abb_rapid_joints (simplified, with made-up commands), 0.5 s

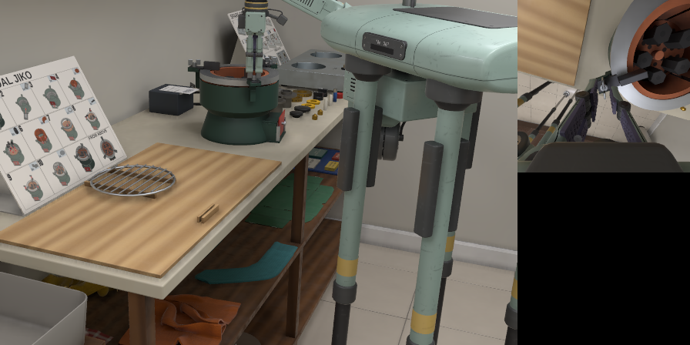R joints 40 114 -63 89 116 -115 1, 679 76 241, 0 0 -100, 86 -52 0, 20. Torso joints 601. Base. Camera -941 945 606, 82 -45 -35, -47 -88 3
MoveAbsJ [40.3,113.8,-62.9,88.6,115.9,-115.3,1.3], v10, fine, tool0;
g_MoveTo 20.0;
Set_torso [600.6];
Set_base [0.0,0.0,0.0];

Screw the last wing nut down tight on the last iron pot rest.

MoveAbsJ [40.1,113.8,-62.8,88.5,115.8,-115.5,-62.9], v10, fine, tool0;
